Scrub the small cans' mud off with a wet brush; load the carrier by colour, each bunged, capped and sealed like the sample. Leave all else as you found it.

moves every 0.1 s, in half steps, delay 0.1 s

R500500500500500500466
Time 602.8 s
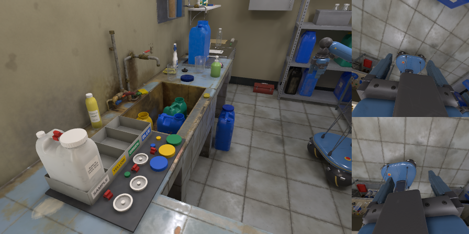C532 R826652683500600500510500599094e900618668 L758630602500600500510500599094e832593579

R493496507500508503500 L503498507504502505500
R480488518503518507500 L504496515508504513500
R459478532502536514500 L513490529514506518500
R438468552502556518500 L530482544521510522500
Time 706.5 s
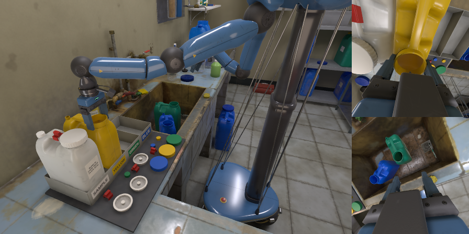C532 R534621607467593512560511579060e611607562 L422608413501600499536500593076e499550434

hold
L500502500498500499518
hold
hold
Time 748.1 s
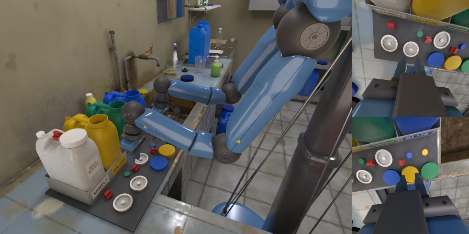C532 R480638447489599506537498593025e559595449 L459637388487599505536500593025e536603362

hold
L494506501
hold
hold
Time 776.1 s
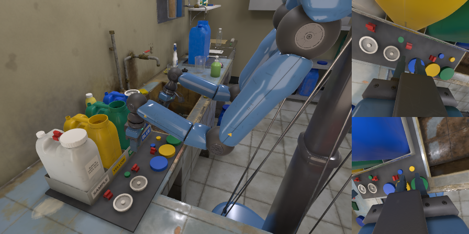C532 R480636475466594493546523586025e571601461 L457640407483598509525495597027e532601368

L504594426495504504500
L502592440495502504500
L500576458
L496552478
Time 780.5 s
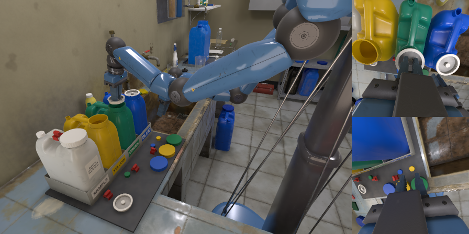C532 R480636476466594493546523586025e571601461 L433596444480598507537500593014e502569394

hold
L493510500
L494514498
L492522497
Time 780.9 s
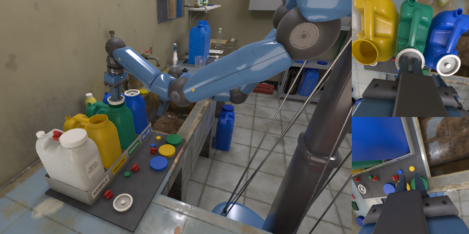C532 R480637476466594493546523586025e571601461 L433597444480598507536500593014e502570394

L492526497
L494528498
L493528500
L494530501
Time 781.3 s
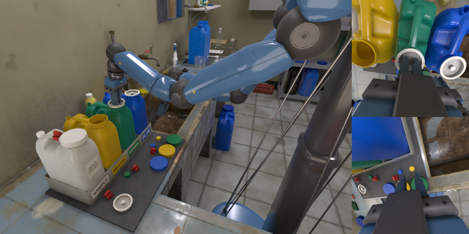C532 R480636475466594493546523586025e571601461 L433601444480598507536500593014e502571393

L496540499
L493548500
L491552499
L491554499
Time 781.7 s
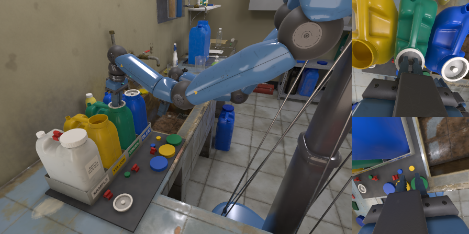C532 R481636475465594493546523586025e571601461 L433603444479597508536500593014e503572393

L491558499
hold
hold
L492548497
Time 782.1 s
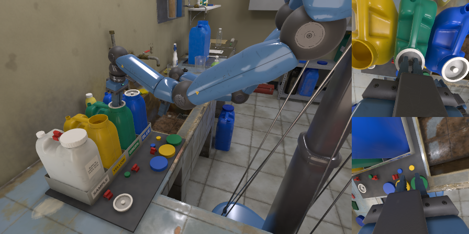C532 R481636475465594493546523586025e571601461 L433604444478597509536500593014e503572393

L492536497
L491518499
L493500500
L493492500498500496500
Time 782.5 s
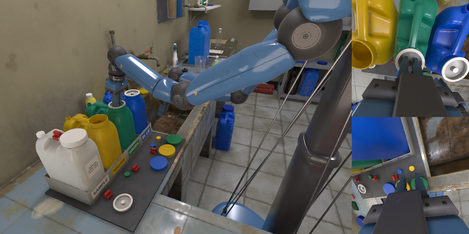C532 R480637476466594493546523586025e571601461 L433604444480598508536500593014e503572393

L493486500
L496488499
hold
hold
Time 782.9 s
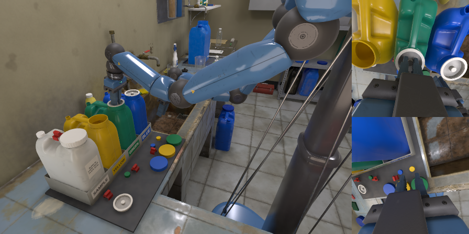C532 R480636476466594493546523586025e571601461 L433601444481598507536500593014e502571394

hold
hold
L494510501
L494516501
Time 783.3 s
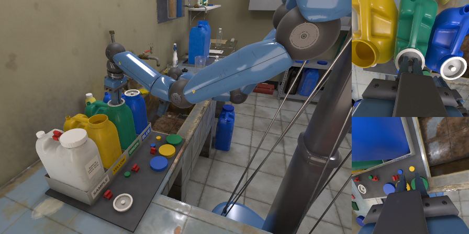C532 R480637476466594493546523586025e571601461 L433602444481598507536500593014e502571394

L496518499
L496518499500500500513
hold
L494512501
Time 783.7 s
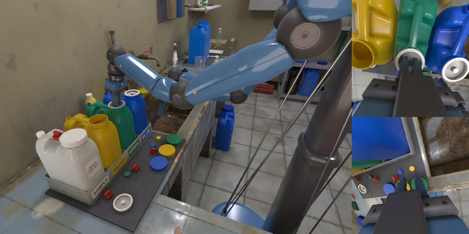C532 R480636475466594493546523586025e571601461 L433604443480598507536500593014e503572393

hold
L494512501
hold
L494510501
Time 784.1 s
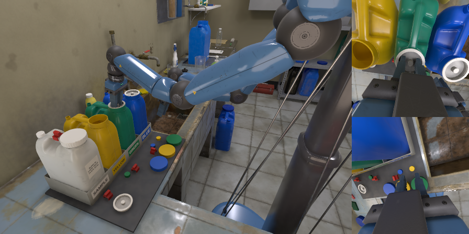C532 R480636475466594493546523586025e571601461 L433604443481598507536500593027e503572393

L494500501
L494486501
L496464492504498501500
L501454478508496503500
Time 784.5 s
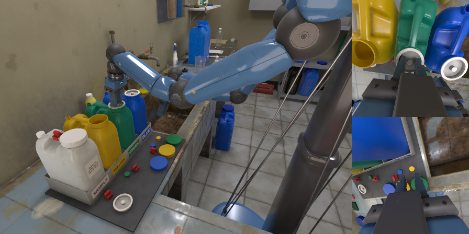C532 R480637476466594493546523586025e571601461 L433601443481598507536500593027e502571393

L511472451510492503500
L520500428516488502500
L523536413516488499500
L524562409511490495500
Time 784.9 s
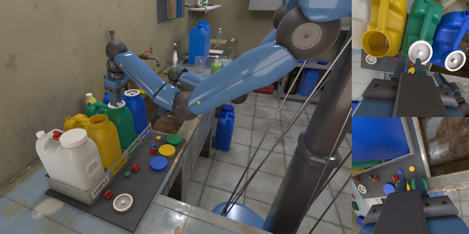C532 R480636476466594493546523586025e571601461 L437596432477596516529491595027e505578386

L521576409506496495500
L517580411501502496500
L511584412496506495500
L509586413492508497500
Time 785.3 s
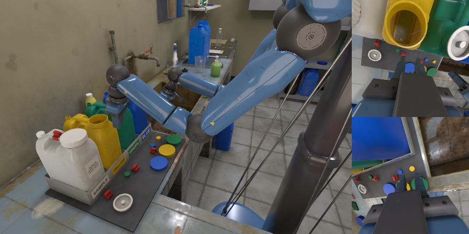C532 R480636475466594493546523586025e571601461 L443612411480596519527487595027e515591372

L507588411491510499500
L504588412493510500500
L503588414493510500500
L502590415490510500500
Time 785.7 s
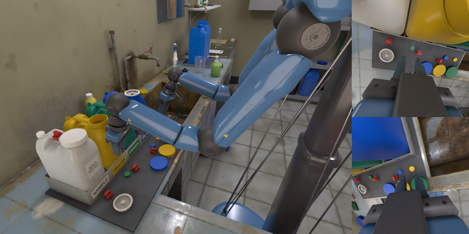C532 R480636476466594493546523586025e571601461 L445630392482597515534491594027e524598363

L501594420492510501500
L500594424492508501500
L500596431492508501500
L501594444493506503500
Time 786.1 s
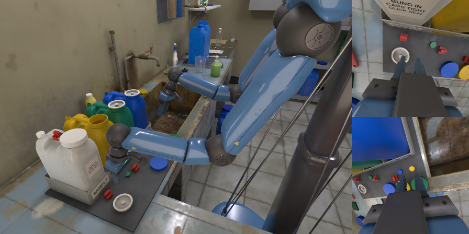C532 R480636476466594493546523586025e571601461 L447649374482598510540497591027e530601358

L498576462496504502500
L497552480
L495528494
L494512498
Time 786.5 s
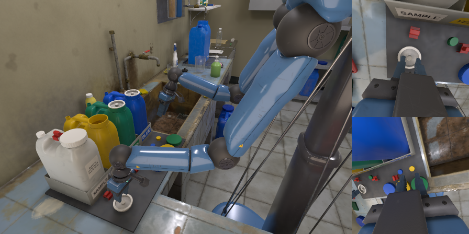C532 R480636475466594493546523586025e571601461 L448663367482598509543500590027e533602355

hold
hold
R495512486502488497540 L494520501
R493522468509472494540 L493534500500502500500
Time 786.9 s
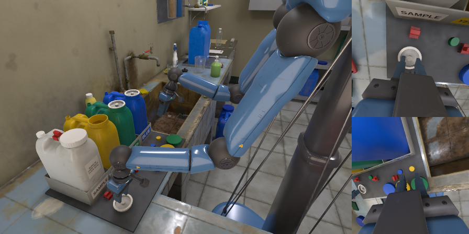C532 R480637475466594493545523586025e571601461 L447663367481598509543500590027e533602355

R494534444516452492540 L493544500
R493544424519434487540 L493548500
R494548412521422485540 L493538500
R494550409521418485540 L493524500500500500473
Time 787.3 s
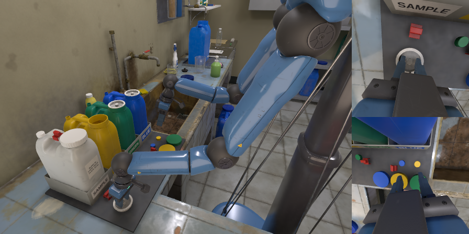C532 R480644462476597493507509599050e568600457 L448671367482598509544500590027e532602355

R495552408518416486537 L493514500
R495552408517414487500
R494550409514414488500
R492550408511414488500
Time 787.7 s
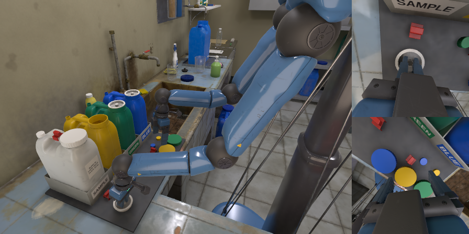C532 R480654441490599496446498584094e560596450 L447672367481598509543500590015e531602355

R489550409507418490500
R490548414506424492500
R493542434503442492500
R498536459502462494500 L493506500
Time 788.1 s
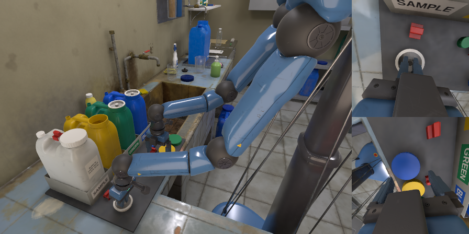C532 R480662423499600499408499538094e551589441 L447672367481598509543500590014e531602355

R501530481502482494500 L494498501
L494484501
R499520502501500496500 L492458504
L490434507503498500500
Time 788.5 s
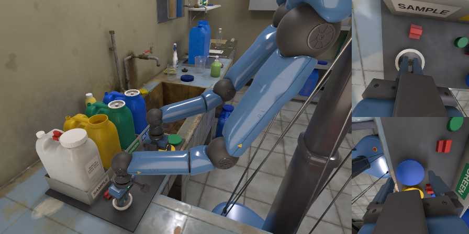C532 R480664419500600500404500527094e548586437 L447668367481598509543500590014e532602355

L486412517504494501500
L481398526506490502500
L477392535509486501500
L472390542510486503500
